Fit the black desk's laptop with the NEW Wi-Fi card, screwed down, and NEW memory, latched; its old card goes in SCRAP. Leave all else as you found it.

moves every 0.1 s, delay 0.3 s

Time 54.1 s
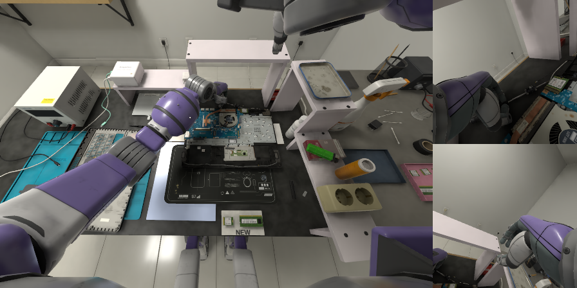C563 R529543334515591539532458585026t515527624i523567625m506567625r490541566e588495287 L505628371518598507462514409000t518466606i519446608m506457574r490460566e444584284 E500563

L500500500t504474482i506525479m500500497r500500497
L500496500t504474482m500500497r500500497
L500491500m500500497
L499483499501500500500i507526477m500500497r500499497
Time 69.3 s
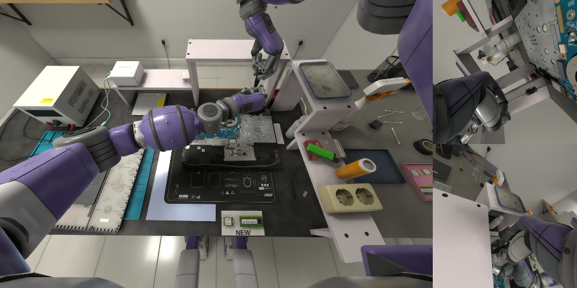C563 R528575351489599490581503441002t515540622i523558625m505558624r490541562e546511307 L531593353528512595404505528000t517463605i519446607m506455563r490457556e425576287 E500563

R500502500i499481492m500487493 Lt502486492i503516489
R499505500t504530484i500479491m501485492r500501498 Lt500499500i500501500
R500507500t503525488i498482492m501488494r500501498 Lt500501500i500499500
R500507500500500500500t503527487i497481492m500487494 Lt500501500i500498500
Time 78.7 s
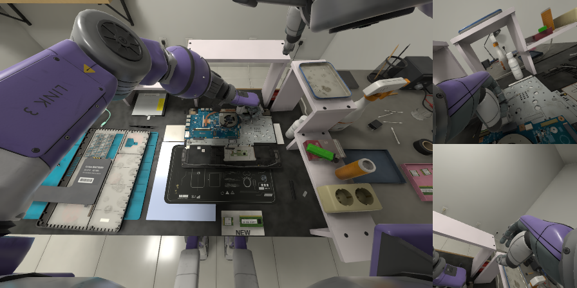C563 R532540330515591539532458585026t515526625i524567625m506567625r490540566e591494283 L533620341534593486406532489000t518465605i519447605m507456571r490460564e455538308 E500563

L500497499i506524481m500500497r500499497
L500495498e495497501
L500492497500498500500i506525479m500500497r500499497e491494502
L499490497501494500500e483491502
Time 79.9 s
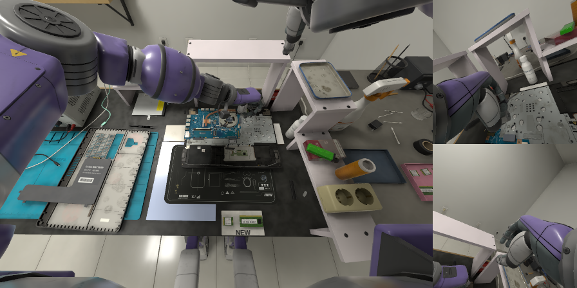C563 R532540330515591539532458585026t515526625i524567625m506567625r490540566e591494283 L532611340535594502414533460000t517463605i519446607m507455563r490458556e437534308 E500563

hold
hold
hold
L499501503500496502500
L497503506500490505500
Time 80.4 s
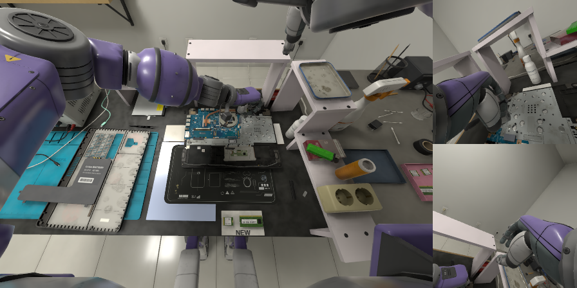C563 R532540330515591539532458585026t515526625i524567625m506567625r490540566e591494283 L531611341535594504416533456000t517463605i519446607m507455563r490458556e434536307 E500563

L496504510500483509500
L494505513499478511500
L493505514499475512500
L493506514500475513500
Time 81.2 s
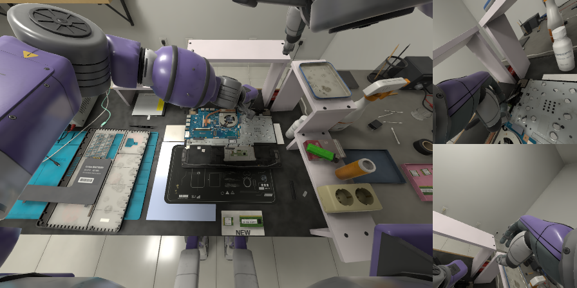C563 R532540330515591539532458585026t515526625i524567625m506567625r490540566e591494283 L527614349508599513440515421000t517463605i519446607m507455563r490458556e441535308 E500563

L492508524500488506500
L493508523500490506500
L494510518500492505500e513517495
L496512512501494503500e507521494
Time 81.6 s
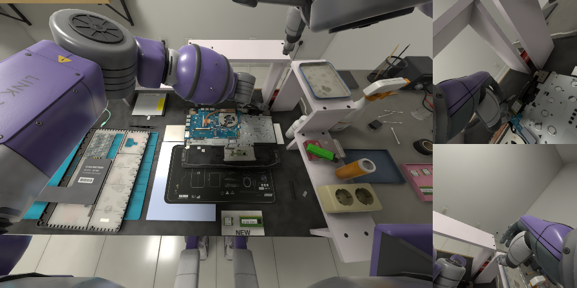C563 R532540330515591539532458585026t515526625i524567625m506567625r490540566e591494283 L522617358491599511461507408000t517463605i519446607m507455563r490458556e452537308 E500563

L498515506e505522494
L500514502e502519495
L500512500e500515495
L500510499e500512496
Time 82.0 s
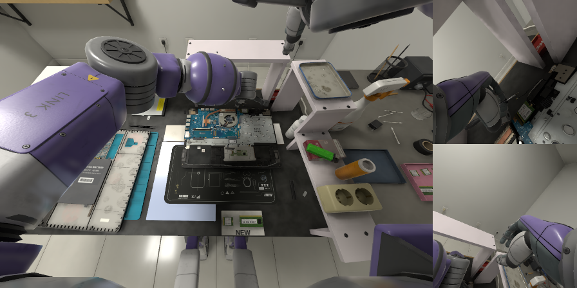C563 R532540330515591539532458585026t515526625i524567625m506567625r490540566e591494283 L520622365484598510471505404000t517463605i519446607m507455563r490458556e458544306 E500563

L500509498t506476483r500499500e500511496
L501507497e499509497
hold
L500505497
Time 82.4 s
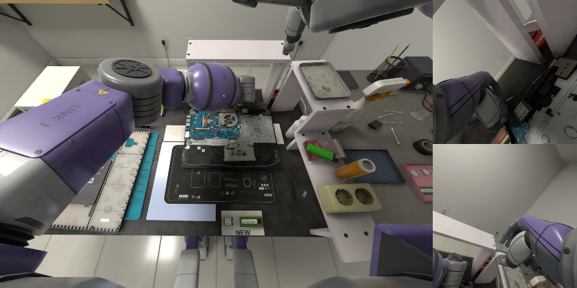C563 R532541330515591539532458585026t515526625i524567625m506567625r490540566e591494283 L520626366484598510472505404000t515462604i519446607m507455563r490458556e459550304 E500563

hold
hold
hold
Lt505487493i503515491
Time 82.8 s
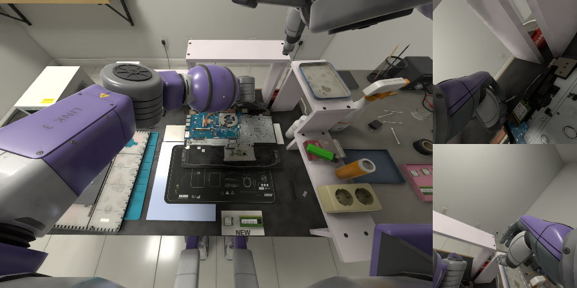C563 R532541330515591539532458585026t515526625i524567625m506567625r490540566e591494283 L520627366484598510472505404000t514462604i519446607m507455563r490457556e459552304 E500563

Lt499500500i500501500
L500505497t500501500i500499500
Lt500502499
Lt501503500i500500499
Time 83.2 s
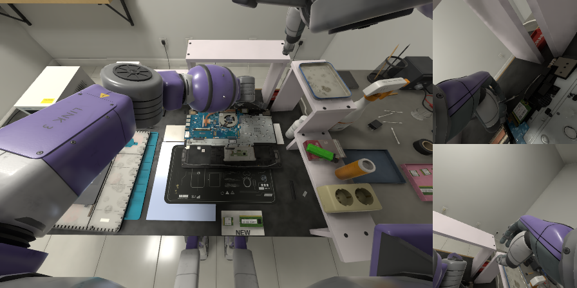C563 R532541330515591539532458585026t515526625i524567625m506567625r490540566e591494283 L520627366484598510472505404000t514462605i519446608m507455563r490457556e459552304 E500563

Lt501504501i500500499
Lt502512503i499492499m500501504r500502504
Lt504515505i499491499m500502507r500503506
Lt505517505i498491499m500502507r500503507
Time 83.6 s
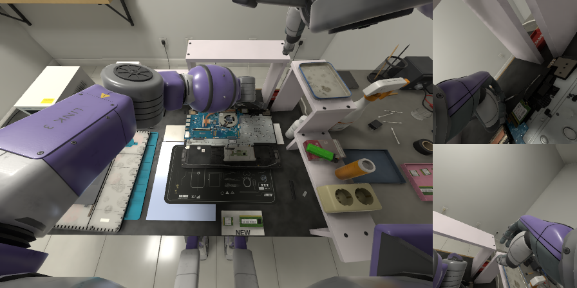C563 R532541330515591539532458585026t515526625i524567625m506567625r490540566e591494283 L520627366484598510472505404000t513462603i519442608m507455563r490457556e459552304 E500563

Lt505516503i499497500m500500506r500501506
Lt505513501i500501501m500499504
Lm500499503r500500502
L500499499t501504499r500500501
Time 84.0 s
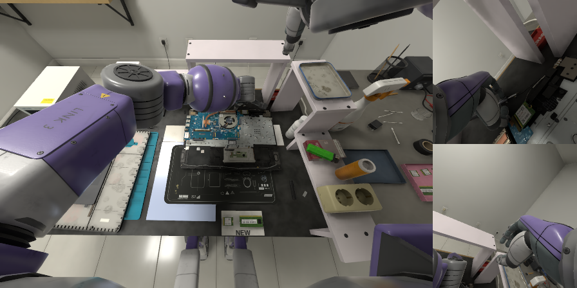C563 R532541330515591539532458585026t515526625i524567625m506567625r490540566e591494283 L520627366484598509472504404011t517471607i517433607m507457570r490460562e459552304 E500563

L501496498t500502499
L501492498t500501499e495502500
L500487499t500501499e492501501
L494485502499502497500t500500499e483497503
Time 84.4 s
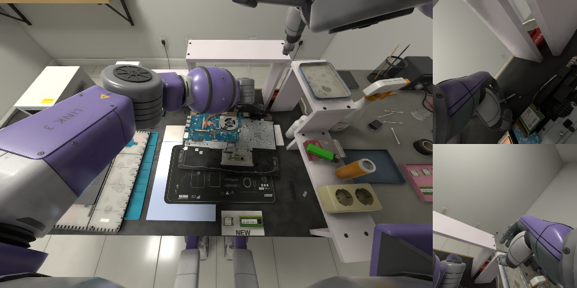C563 R532541330515591539532458585026t515526625i524567625m506567625r490540566e591494283 L520628365484598510472505404017t520478606i517434608m507456574r490460565e458552303 E500563

L485486506499504491500t498497500e468495504
L476489509499506486500t498495501
L467490512499507482500t498495502
L468491512499507482500t499497501
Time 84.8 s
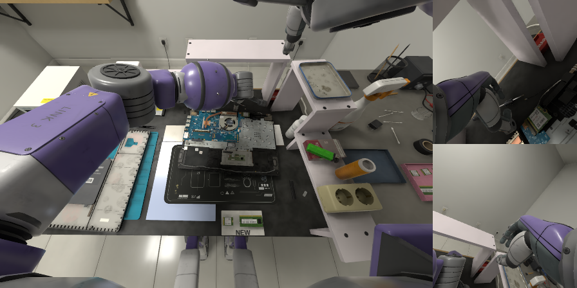C563 R532540330515591539532458585026t515526625i524567625m506567625r490540566e591494283 L519623365486599510470506405017t520478605i517434608m507456574r490460565e454552304 E500563

L476493509499506486500
L487496505499504492500
L494499503
L499500501500500499500
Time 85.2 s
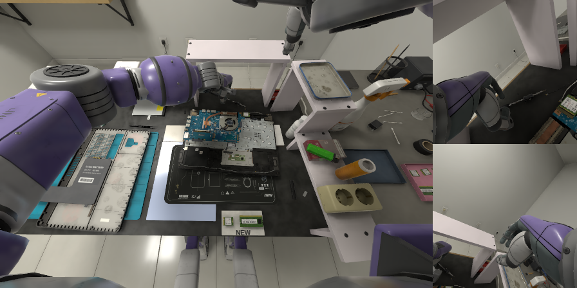C563 R532540330515591539532458585026t515526625i524567625m506567625r490540566e591494283 L507618370513599508463513408012t517472606i517434608m507456574r490460565e434551303 E500563

hold
hold
hold
L501504504501501499500t500504500i500496500
L503509508501502499500
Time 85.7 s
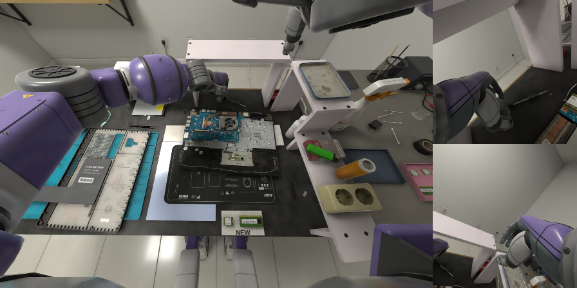C563 R532540330515591539532458585026t515526625i524567625m506567625r490540566e591494283 L505617371518598508461514409011t517472606i517434608m507456574r490460565e429551302 E500563

L504515510502503499500
L504519510
L502519506501501500500
L501516502501501500500e509505500
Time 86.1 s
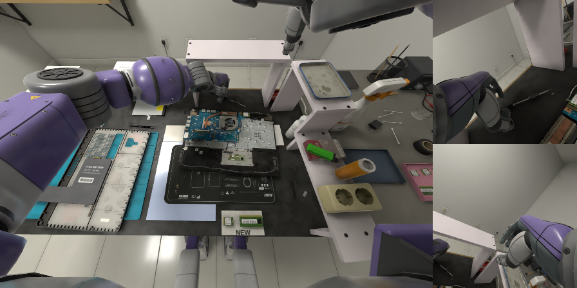C563 R532540330515591539532458585026t515526625i524567625m506567625r490540566e591494283 L506620374519598508460516410016t517475606i517431608m507456574r490460565e431552303 E500563

L500511501
L500505501
L500504500
L500504500
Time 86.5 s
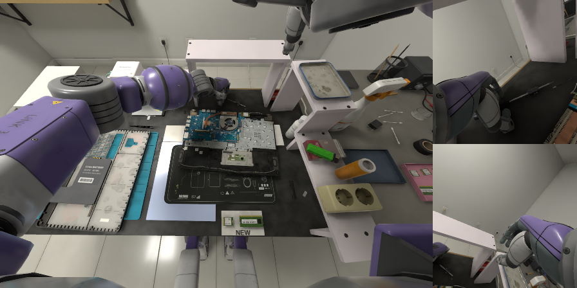C563 R532540330515591539532458585026t515526625i524567625m506567625r490540566e591494283 L506627376520598510458517411017t517476606i517430608m507456574r490460565e436555302 E500563

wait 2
Lt500496501i500505500
hold
Li500505500
Li501505500
Lt501497501i501505500
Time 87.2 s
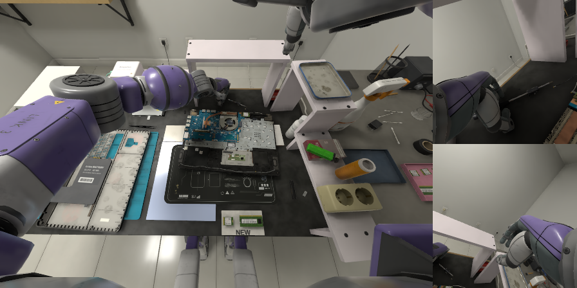C563 R532540330515591539532458585026t515526625i524567625m506567625r490540566e591494284 L507627376520598509458517411016t517475605i517431608m507456574r490460565e437555303 E500563

Li501505500
Lt500496501i500505500
Li500505500
Lt500496501i500505500
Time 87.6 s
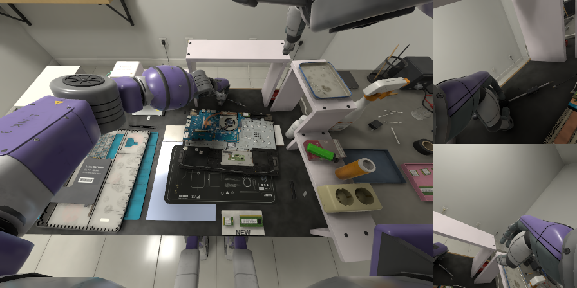C563 R532540330515591539532458585026t515526625i524567625m506567625r490540566e591494283 L507628376520598509458517411009t517472606i518438608m507456574r490460565e437555303 E500563

Lt500496500i501505499
Lt500496500i501505499
Lt500496498i501505497
Lt502485492i503515489m500500498r500499498
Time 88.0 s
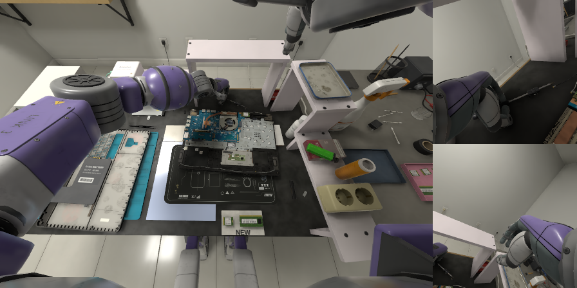C563 R532540330515591539532458585026t515526625i524567625m506567625r490540566e591494283 L507628376520598510458517411002t518468606i519444608m507456574r490460565e437556303 E500563

Lt504476484i506523480m500500497r500500497
L499499500t504474482i506524478m500500497
L499495500t504473482i506525479m500500497r500500497
L500488500m500500497r500500497
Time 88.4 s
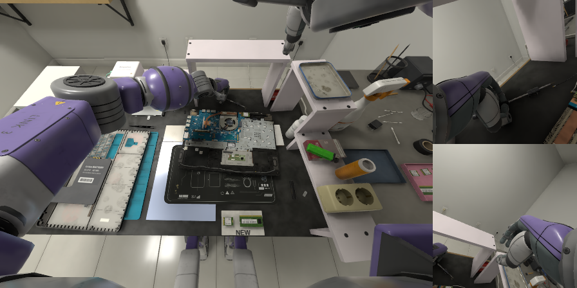C563 R532540330515591539532458585026t515526625i524567625m506567625r490540566e591494283 L507628376520598510458517411000t518465605i519447607m507456573r490460565e437556302 E500563

L500481498i506526478m500500497
L499478490502500502500i507526477m500500497r500499497
L497478476506499504500
L496478464511498506500i507526476m500500497r500499497
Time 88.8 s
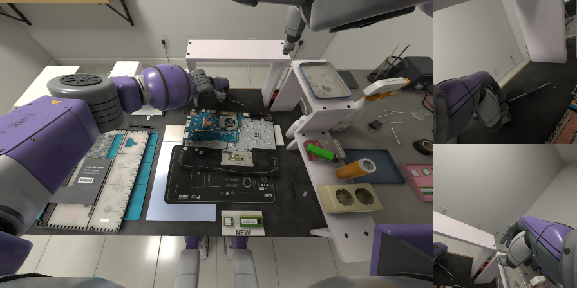C563 R532540330515591539532458585026t515526625i524567625m506567625r490540566e591494283 L506627376520598510458517411000t518463605i519447607m507456570r490460562e435555302 E500563

L496477456514498507500e470509486
R500501501499501500500 L498477460518499509500m500500497r500499498e480507489
R499503502497504500500 L501479471521501511500
R499505505495508500500 L505481481524503512500
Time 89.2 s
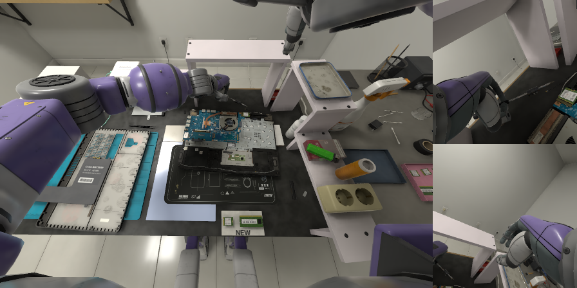C563 R532540330515591539532458585026t515526625i524567625m506567625r490540566e591494283 L505616367514597519458523412000t517463605i519447608m507456566r490459558e425555300 E500563

R498508508492511499500e481496512 L508482487525504513500
R498510510490514499500e477496514 L510482488526505513500
R498510510490515499500e476497514 L510484490526506513500
R497510510490515499500e477493511 L512486491525508514500
